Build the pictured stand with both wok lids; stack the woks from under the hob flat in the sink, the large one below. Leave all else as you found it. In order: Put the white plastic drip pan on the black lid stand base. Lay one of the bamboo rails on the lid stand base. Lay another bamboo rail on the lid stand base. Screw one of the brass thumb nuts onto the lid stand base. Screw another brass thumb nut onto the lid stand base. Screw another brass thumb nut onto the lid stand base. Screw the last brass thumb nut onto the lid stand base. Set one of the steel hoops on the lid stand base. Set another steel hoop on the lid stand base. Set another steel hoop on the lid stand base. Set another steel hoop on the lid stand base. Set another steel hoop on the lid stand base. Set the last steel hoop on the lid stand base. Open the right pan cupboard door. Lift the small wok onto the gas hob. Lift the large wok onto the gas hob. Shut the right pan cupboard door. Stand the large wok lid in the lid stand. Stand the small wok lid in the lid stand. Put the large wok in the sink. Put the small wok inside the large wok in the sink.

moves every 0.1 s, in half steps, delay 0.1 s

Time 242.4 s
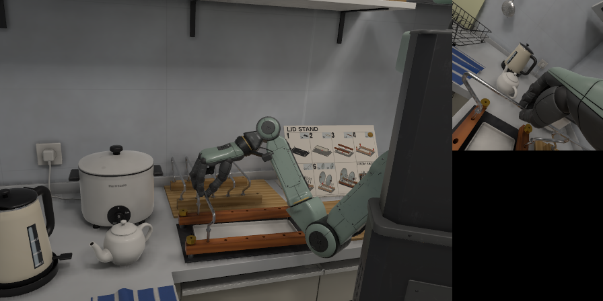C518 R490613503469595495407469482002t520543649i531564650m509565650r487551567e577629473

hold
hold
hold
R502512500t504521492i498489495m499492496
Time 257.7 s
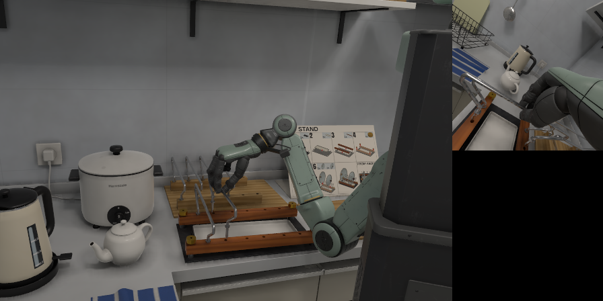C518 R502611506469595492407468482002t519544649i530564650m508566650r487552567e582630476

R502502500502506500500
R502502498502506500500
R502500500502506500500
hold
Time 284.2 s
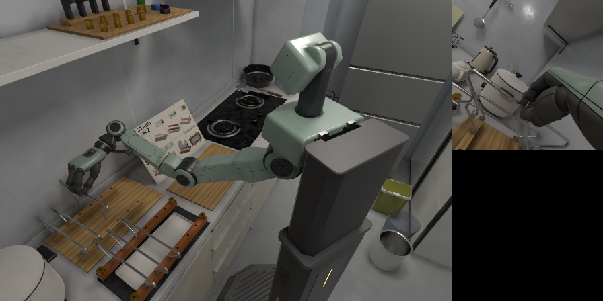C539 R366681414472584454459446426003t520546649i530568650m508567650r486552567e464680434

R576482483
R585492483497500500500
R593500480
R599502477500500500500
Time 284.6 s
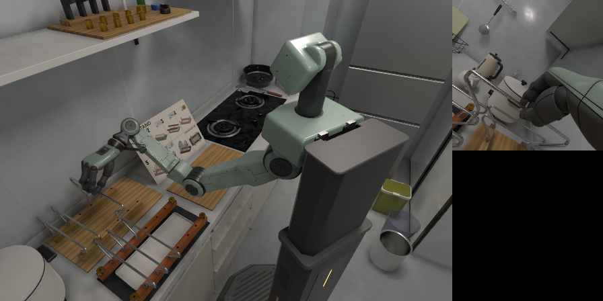C539 R383677410472584454459446427003t520546649i531568650m508567650r486552567e472693433

R602502477500500500500
R603500476
R605500474499500499500
R603502473499500499500
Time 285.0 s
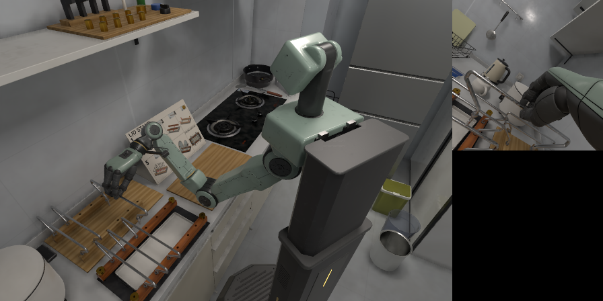C539 R405677405470584454459445427003t520546649i531568650m508567650r486552567e485706430

R602506472497500500500
R599514469500502500500
R586534470
R557566480499500499500
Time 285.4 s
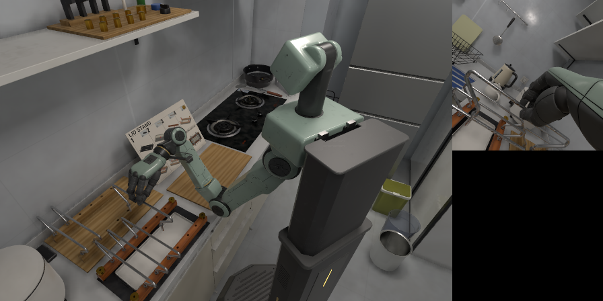C539 R427679399468584455458445428003t520546649i531568650m508567650r486552567e499717426

R528588491
R510590499
R503570500
R500534500
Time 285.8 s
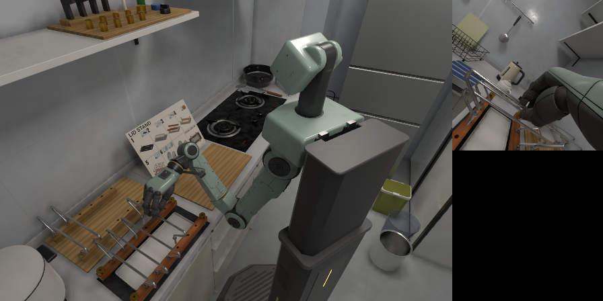C539 R435696396469583455457445428003t520546649i531568650m508567650r486552567e515726417

R500508500
hold
hold
R501498501503498500500
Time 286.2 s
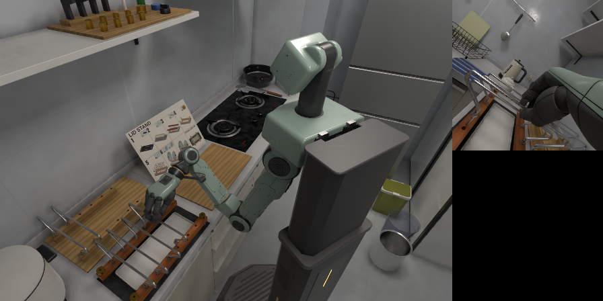C539 R435700396469583454457445428003t520546649i531568650m508567650r486552567e518727416

R500498503
R500498503
R501500501501500499500
hold
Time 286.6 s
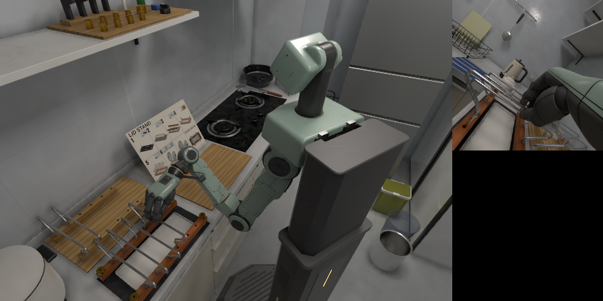C539 R435700397469584455458446427003t520546649i531568650m508567650r486552567e517726416

R500498500
R500498500
R500502500
R501508499
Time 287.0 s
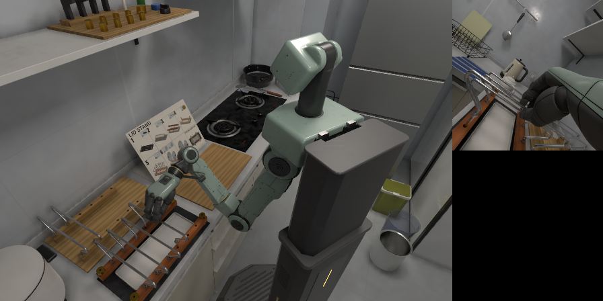C539 R435701397470584456458447427003t520546649i531568650m508567650r486552567e517726416

R501510499
R500508500
R501504501
R501502501
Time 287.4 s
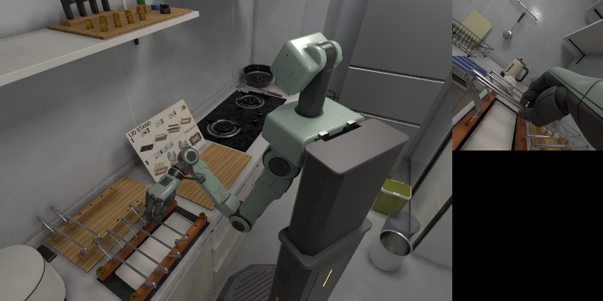C539 R435702396470584456458446427003t520546649i531568650m508567650r486552567e518727416

hold
hold
R500512500t502519493i498491497m500491496
R500526500t502524490i498488495m500489494
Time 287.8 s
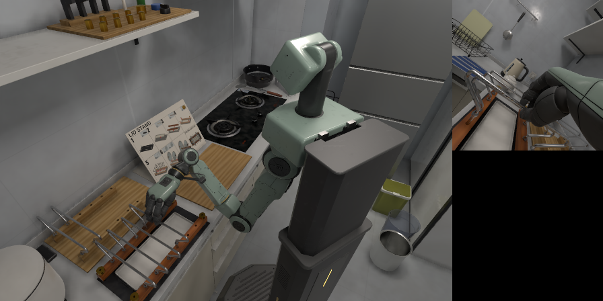C539 R435703397470584456458446427003t520546649i531568650m508567650r486552567e518727416

R500532500t502524490
R500532500m499488494
R501528499t502523491
R501522499
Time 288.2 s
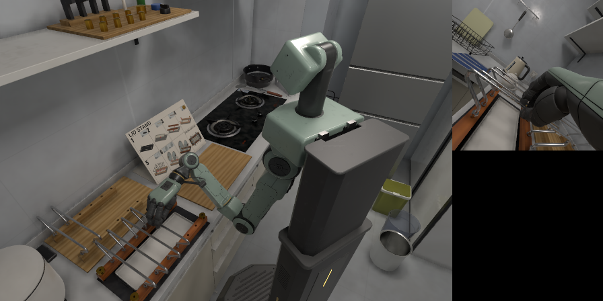C539 R435709397470584456458446427002t520547648i531568650m509568649r486552567e521728414

R500512500
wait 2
R500504500t502518494i497490497m499491496
Rt501506498i499497499m500497499
R500502500t500499500i501500500m500501500
Ri501500500
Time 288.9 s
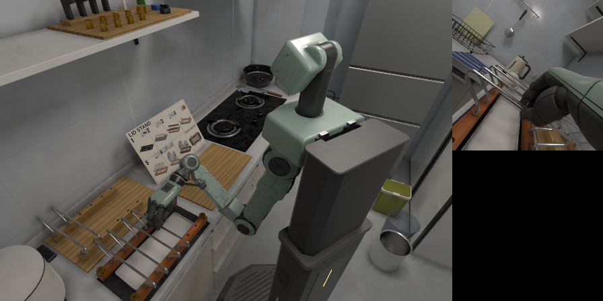C539 R435711397470584456458446427003t520547648i531569650m508569650r486552567e523728413

Rt500499500i500501500
Rt500499500m500501500
Rt500497500i500503500m500503500
R500500500t500492500i500506500m500507500r500499504
Rt500491500i500508500m500508500r500499506
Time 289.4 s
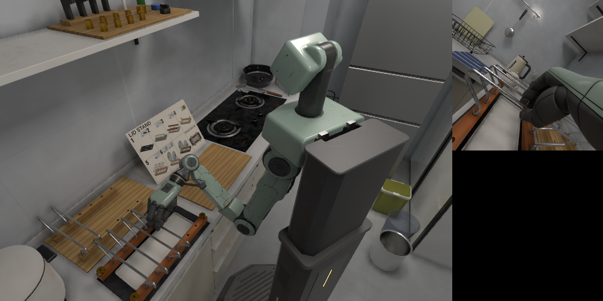C539 R435711397470584456458447427008t519544649i531570650m508571650r486552567e523728413

Ri499506500m500505500r501499506
Rt500496500i499502500r501499507
Rr500499506
Rr500498505
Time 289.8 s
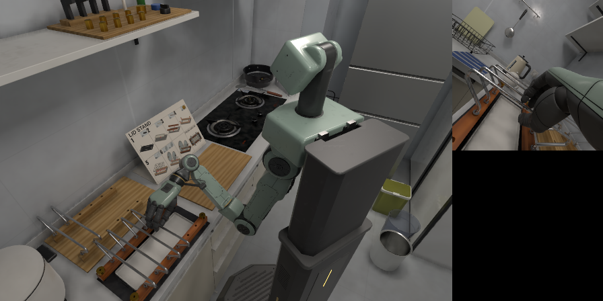C539 R435711396470584456458447427023t519536649i531578650m509578650r487550574e523728413

Rr500499503
R501496501
R507480513
R507462527
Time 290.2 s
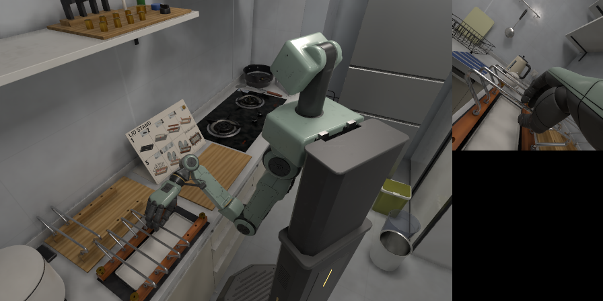C539 R435711397470584456458447427024t519535649i531577650m509578650r487548580e522728413

R482460544500498503500
R452468559500496503500
R435476568500494500500
R431480572
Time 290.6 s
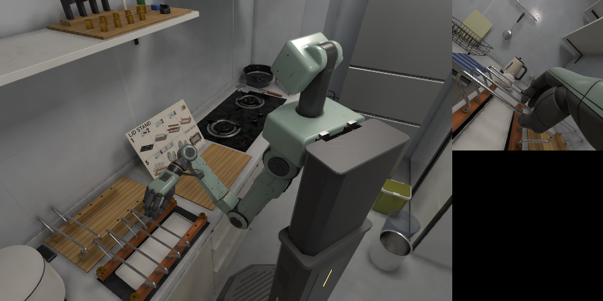C539 R431703406469584455459446426024t519535649i531577650m509578650r487548580e514725421

R434478572501498499500
R436474572501496499500
R438472574
R439472572499500499500
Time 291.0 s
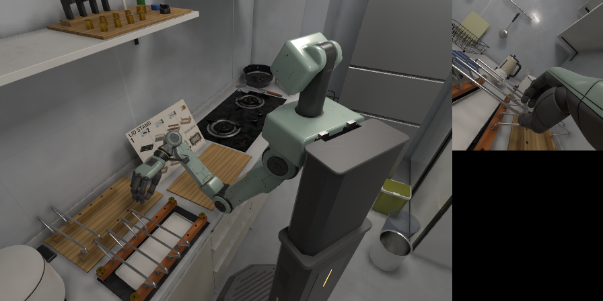C539 R416698421472584454462446425024t519535649i531577650m509578650r487548580e498714433

R448474567499500499500
R460478554501500499500
R479486530
hold
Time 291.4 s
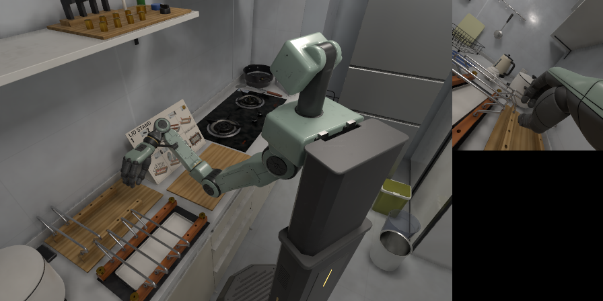C539 R405692436474584452462446425024t519535649i531577650m509578650r487548580e488702443

R499500499
hold
R500502500
R500510500e500512500
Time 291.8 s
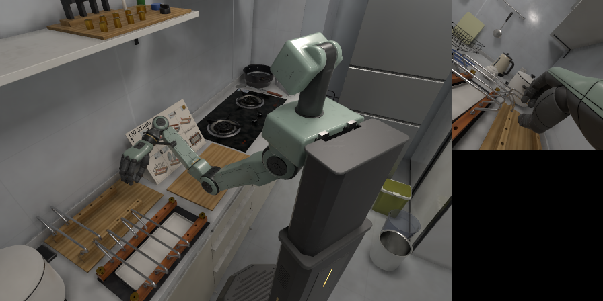C539 R404692437474584453461446425024t519535649i531577650m509578650r487548580e487701444

R500526500e500528500
R500538500e500540500
R500540500e500542500
R500532500e500534500
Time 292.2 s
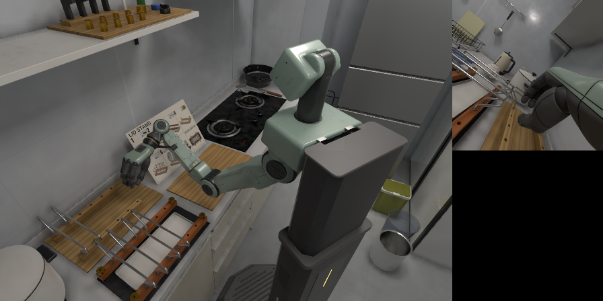C539 R404697437474584453461446425024t519535649i531577650m509578650r487548580e487706444

R500516500e500518500
hold
R501500499
hold
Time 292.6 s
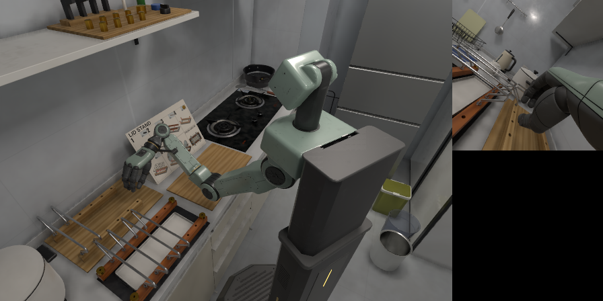C539 R404701437474584453461446425024t519535649i531577650m509578650r487548580e487711444

hold
R475502486499500499500
R448504470
R428506456
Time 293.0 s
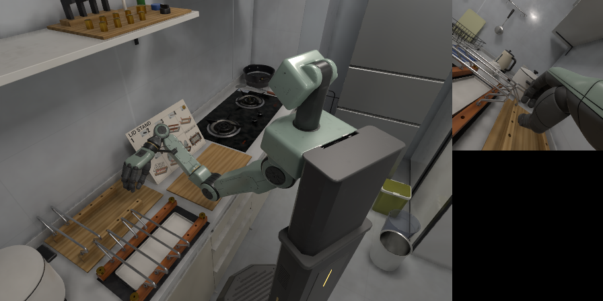C539 R402702436474584453461446425024t519535649i530577650m508578650r487548580e486710444

R419508451500502500500
R415506449
R415506449
R412506449500502500500
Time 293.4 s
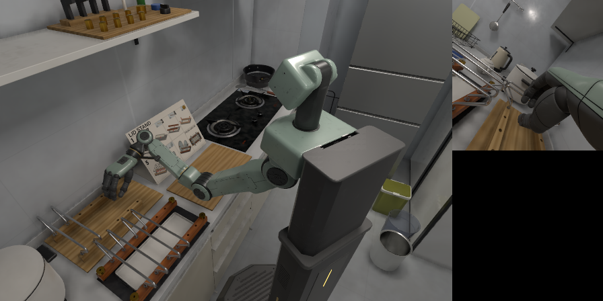C539 R385703425475584452461446426024t519535649i530577650m509578650r487548580e476704439

R412506449
R417504451
R419504453
R426504458
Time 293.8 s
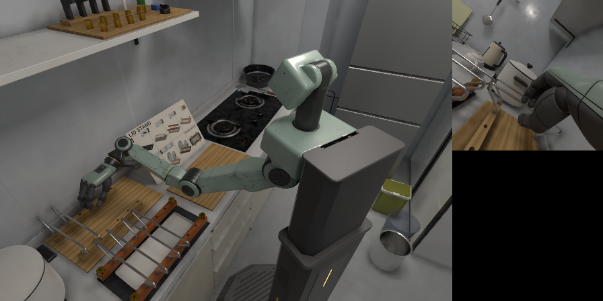C539 R366704414475584452460446426024t519535649i530577650m508578650r487548580e465692434

R439504465499504501500
R465502479
R487500493501502501500
hold
